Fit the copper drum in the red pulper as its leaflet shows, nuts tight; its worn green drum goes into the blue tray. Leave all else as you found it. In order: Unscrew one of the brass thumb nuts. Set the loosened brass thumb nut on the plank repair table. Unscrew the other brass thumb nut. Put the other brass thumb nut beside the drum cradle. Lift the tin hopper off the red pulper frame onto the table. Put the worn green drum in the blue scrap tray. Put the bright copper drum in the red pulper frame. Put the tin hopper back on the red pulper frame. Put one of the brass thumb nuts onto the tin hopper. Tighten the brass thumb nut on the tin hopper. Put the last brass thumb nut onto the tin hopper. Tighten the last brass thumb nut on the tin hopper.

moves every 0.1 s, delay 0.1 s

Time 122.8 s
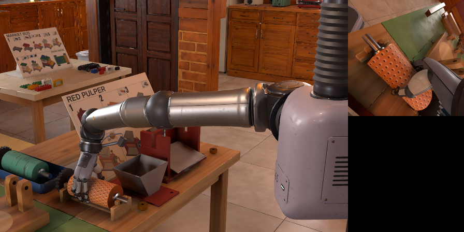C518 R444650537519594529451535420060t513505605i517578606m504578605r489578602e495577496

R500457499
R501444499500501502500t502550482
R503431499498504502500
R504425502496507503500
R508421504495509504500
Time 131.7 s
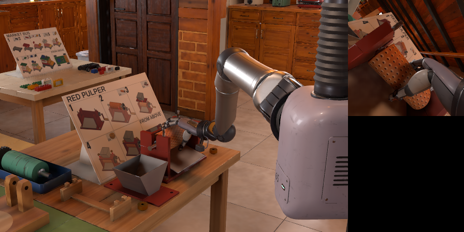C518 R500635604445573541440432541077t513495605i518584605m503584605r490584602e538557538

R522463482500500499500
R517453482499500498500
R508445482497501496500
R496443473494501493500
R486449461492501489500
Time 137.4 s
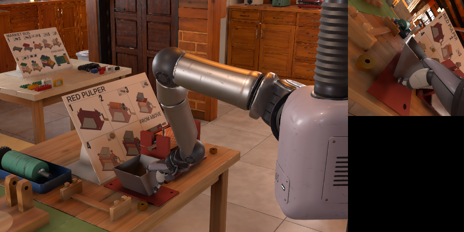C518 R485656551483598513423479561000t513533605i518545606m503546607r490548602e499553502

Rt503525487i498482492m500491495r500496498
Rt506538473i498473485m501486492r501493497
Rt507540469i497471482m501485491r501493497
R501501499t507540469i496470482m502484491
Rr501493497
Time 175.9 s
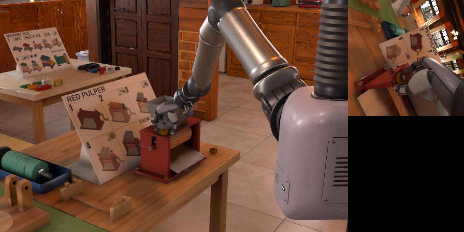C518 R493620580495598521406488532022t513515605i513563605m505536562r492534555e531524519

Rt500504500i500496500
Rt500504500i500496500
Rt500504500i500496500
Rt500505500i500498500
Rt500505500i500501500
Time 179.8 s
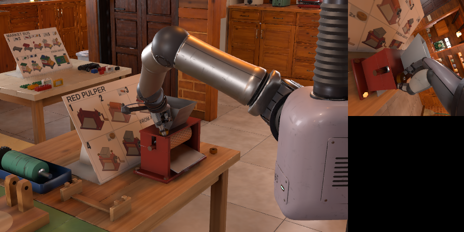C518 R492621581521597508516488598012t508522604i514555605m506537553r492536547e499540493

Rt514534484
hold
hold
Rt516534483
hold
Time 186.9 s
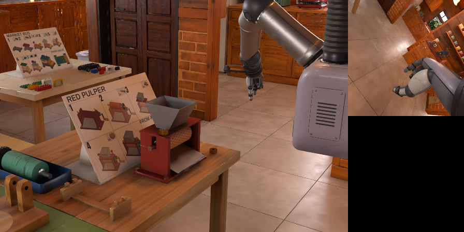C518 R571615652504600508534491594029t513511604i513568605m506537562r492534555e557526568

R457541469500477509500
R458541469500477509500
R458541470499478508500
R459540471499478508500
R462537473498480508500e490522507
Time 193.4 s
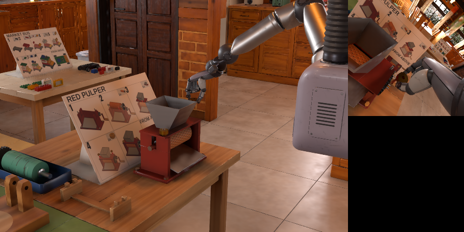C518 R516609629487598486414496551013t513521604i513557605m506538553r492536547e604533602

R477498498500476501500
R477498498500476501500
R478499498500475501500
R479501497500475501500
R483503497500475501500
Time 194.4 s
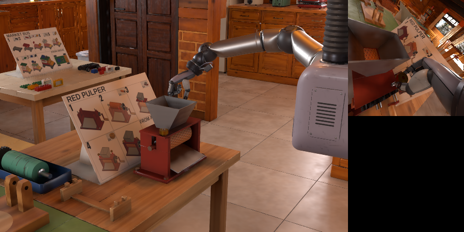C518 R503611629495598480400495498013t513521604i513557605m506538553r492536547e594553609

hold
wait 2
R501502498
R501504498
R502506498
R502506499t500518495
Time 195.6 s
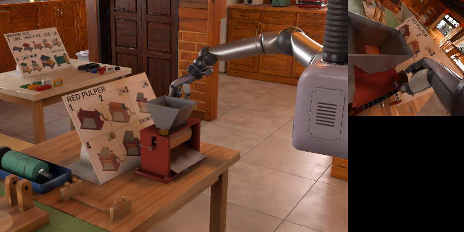C518 R504615628495598481400495498014t512521604i513556605m506538553r492536547e594555609

R500504499
R500503499
R500504499
R500505499
R501505499
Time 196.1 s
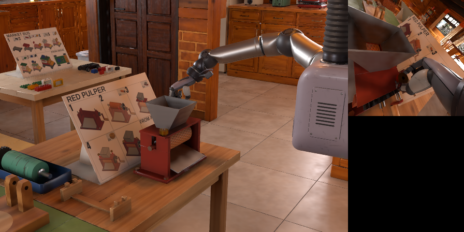C518 R504617628495598480400495498014t512521604i513556605m506538553r492536547e594556609

R501505499
R501506499
R500506498
hold
hold
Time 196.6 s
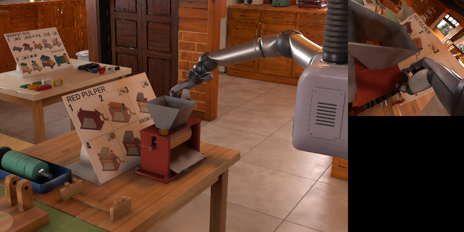C518 R504620628495598480400495498014t512521604i513556605m506538553r492536547e594557610

R501499499
Rt502519494
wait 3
Rt502517495i503483494
Rt501508498i501492498
Rt500499500i499500500
Rt500498500i500502500
Rt500497500i500502500
Rt500496500i501503500
Rt500491500i500509500m500499503r500499503
Rt500493500i500508500m500499506r500499504
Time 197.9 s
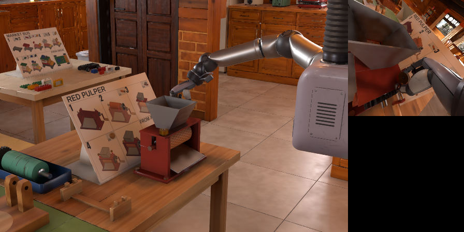C518 R504620628495598480400495498020t512517604i513561605m506538553r492536547e594557610

Rm500498506r500499504
Rm500500506r500499505
Rr500499504
Rm500501503r500499504
hold
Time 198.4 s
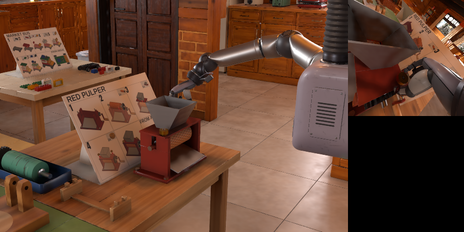C518 R504620628495598480400495498029t512511604i513568605m506537562r492534555e594557610

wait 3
R500499499501500500500
R504498502
R508498507
R512498510
R515498511
R518499508
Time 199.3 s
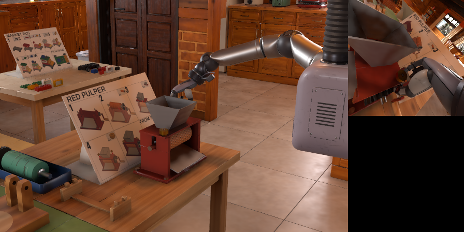C518 R507620631495598481400495498029t512511604i513568605m506537562r492534555e596557610

R522499504
R525499496i500497500
R525499487i500494500
R516499478i501491500
R503499470i503491500e512497500
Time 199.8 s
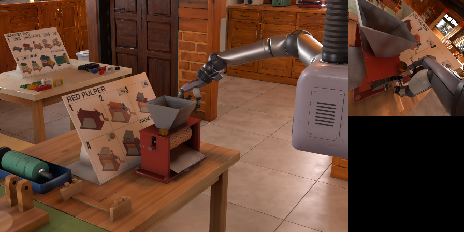C518 R515619632495598482400494499031t512511604i510572605m506537562r492534555e605556611

R488499471i503494500e496497499
R476500480e480499499
R474501497i500503500e474501498
R477501512i499504500e473506498
R488500521i499507500
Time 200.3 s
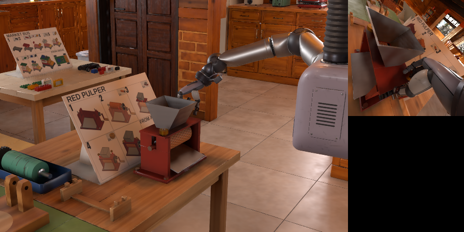C518 R510619624496598481400495498026t512511604i514562605m506537562r492534555e599556610

R499500526i498507500
R512500521i498504500
R522499513
R526499500i499498501
R524499488i500494501
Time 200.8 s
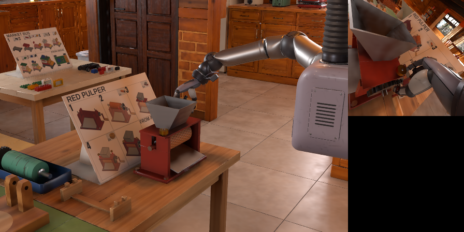C518 R511620632495598481400495498032t512511604i511575605m506537562r492534555e601558611

R515499478i502491501
R503499471i503490500
R489499469i503490500
R476498477i502498500
R473500494i501502500
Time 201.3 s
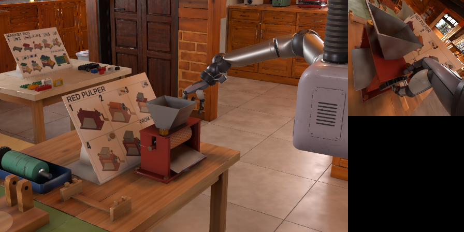C518 R514619625495598481400495499026t512511604i513562605m506537562r492534555e604556611

R476501511i500503500
R487501522i499507500
R499500526i499508500
R512500521i498505500
R522499514
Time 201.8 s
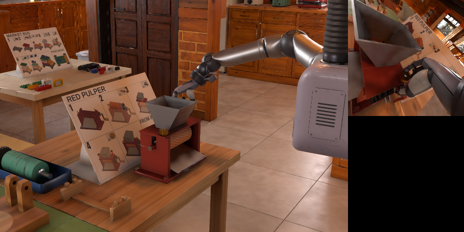C518 R507620630496598481400495498030t512511604i514570605m506537562r492534555e597558610

R526499501
R525499489i500494500
R516499478i501491501
R504499470i503490501
R489499468i503490501
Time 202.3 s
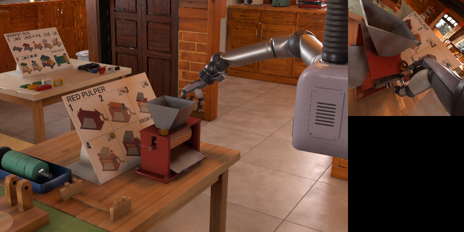C518 R516620631494598482400494500031t512511604i510571605m506537562r492534555e606556611

R476499476i502497500e482500499
R470500495i501502500
R470502512i500503500
R477501515i500505500
R486500511i499506500
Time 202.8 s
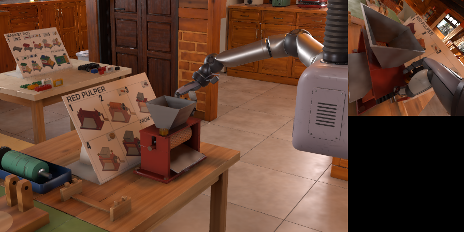C518 R508620625496598481400495498026t512511604i514563605m506537562r492534555e599557610

hold
Ri499501500
hold
hold
R505499504
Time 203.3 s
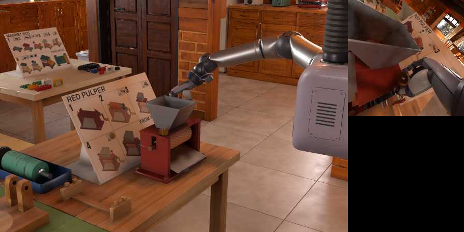C518 R504620628495598481400495498029t512511604i512568605m506537562r492534555e594558610

R509498509
R513498512
R516498511
R520499507
R524499502
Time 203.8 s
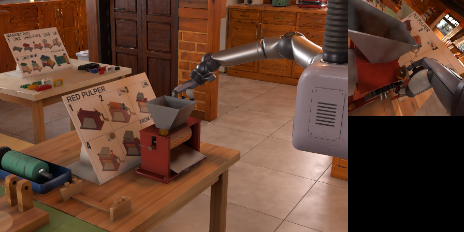C518 R508620632495598481400495498029t512511604i512569605m506537562r492534555e597558610

R525500493
R522499484i501494500
R511499475i502493500
R498499469i503492500
R484499473i503497500
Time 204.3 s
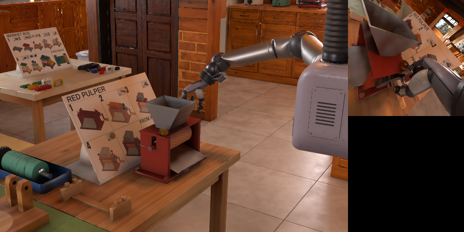C518 R516620629495598481400495499028t512511604i511565605m506537562r492534555e606557611

R475499484
R474501501i501503500
R479500515i499505500
R491500522i499505500
R503499525i498505500
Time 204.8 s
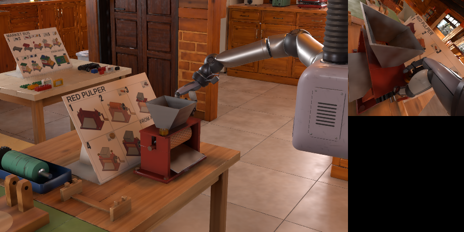C518 R508620626496598481400495498028t512511604i515566605m506537562r492534555e597557610

R516499520i498501500
R524499511i498498500
R526499497
R523499485i499492501
R512499475i501491501e521499501
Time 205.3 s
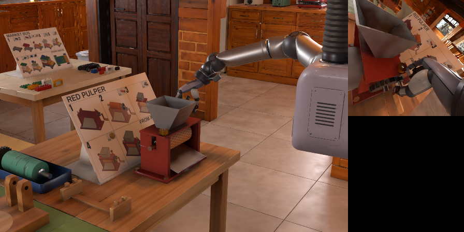C518 R513620632495598481400495499032t512511604i510575605m506537562r492534555e603558611

R499499469i502489501
R483500466i503490500
R471498477
R469501498i501502500
R473502516i500504500
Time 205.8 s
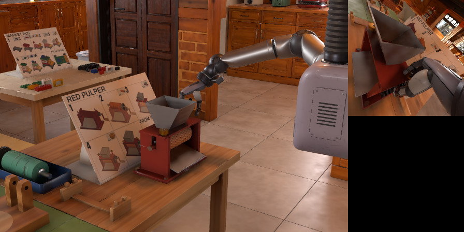C518 R510620623495598482400495498026t512511604i513562605m506537562r492534555e600557610

R483501518i500505500
hold
R496498503
hold
hold
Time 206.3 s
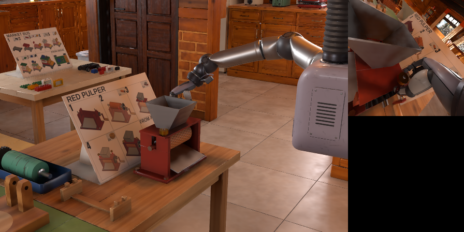C518 R504621628495598481400495498028t512511604i513567605m506537562r492534555e594558610

hold
Rt501505500i500496500
Ri500495500
Rt501505500
Rt500504500i500495500
Rt500504500i500495500
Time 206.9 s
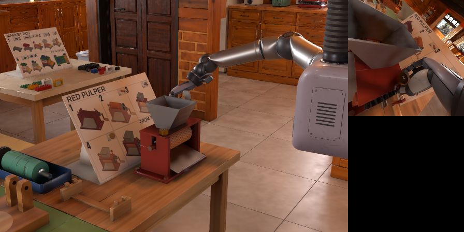C518 R504620628495598481400495498021t513516604i513562605m506537562r492534555e594558610

Ri500495500
Rt500503500i500495500
Rt500503500i499500500
Rt500499500i500498499
Rt500510498i501488497m500499499r500500499
Rt502521494i504477492m500500497r500500497
Rt503530489i505470487
Ri505471487m500500497
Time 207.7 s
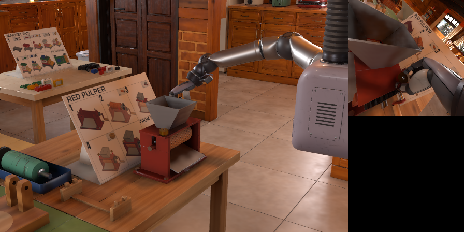C518 R504621628495598481400495498013t514521604i514556605m506537560r492534553e594558610

Rt503531487i504469485m500500497r500500498
Rt502531486i505468484r500500498
Rm500500497r500500498
Rr500500498
Rm500500498r500500498
Rm500500498r500500498
R500499500500501500500
R501499500500508500500
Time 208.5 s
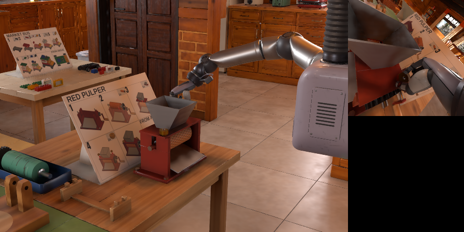C518 R504621628495598481400495498012t514522604i514556605m506537554r492534549e594558610

R501499500500515500500m500501499r500501499
R501499500500521500500
R501499500500524500500
R501499500501525500500
R501499500501526500500t506530487m500500499r499501499
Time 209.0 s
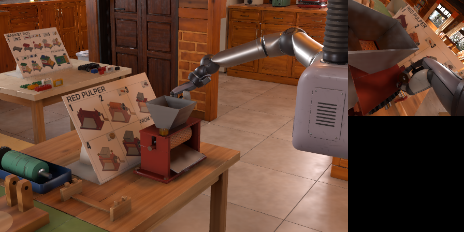C518 R504621628492598482402496520012t511523604i514556605m506538553r492535548e596552609

R501499500500526501500
R501499500500526501500
R502500500500526500500
R503499501500527500500t509530487i504469485r500501500
R503499501500527500500
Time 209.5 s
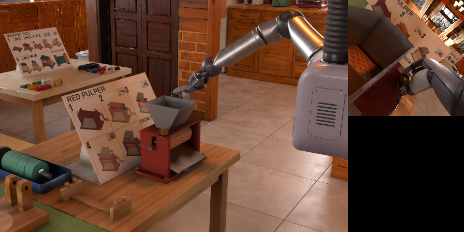C518 R504621627486598486414495552011t509523603i515555605m506538552r491536547e585535600

R504499502501526500500
R504499502501522500500
R504499502501517500500t511530487
R504499502501513500500
R505499502501511500500
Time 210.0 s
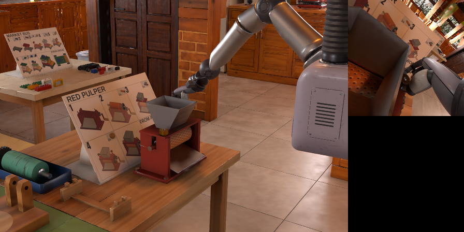C518 R503621627482598491433495574011t509523603i515555605m506538552r491536547e569526583

R505499502500510499500t512531486
R502499500500499500500
hold
R502499500t513531486
hold
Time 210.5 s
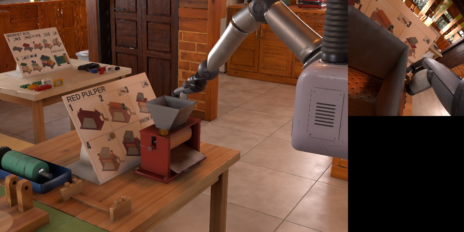C518 R503621627482598492435494576011t510523603i515555605m506538552r491536547e568526582

hold
R501499499500500500500
hold
hold
hold
